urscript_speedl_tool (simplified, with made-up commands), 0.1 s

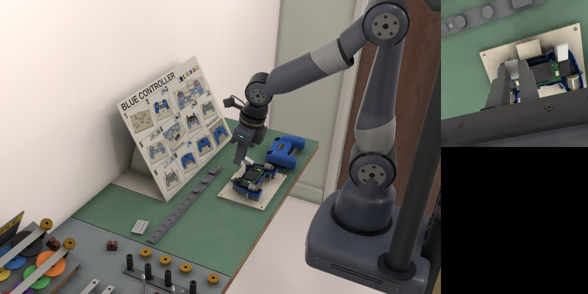R 80 760 1215, -18 98 8, 43 0 90, 14. Base. Camera 858, 2 51 86, 100 -4 0

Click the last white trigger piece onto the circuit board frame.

speedl(in_tool([-0.024, -0.041, 0.041, 0.00, 0.00, 0.00]), a=5)
rq_move(239)
set_base([0.000, 0.000, 0.00])
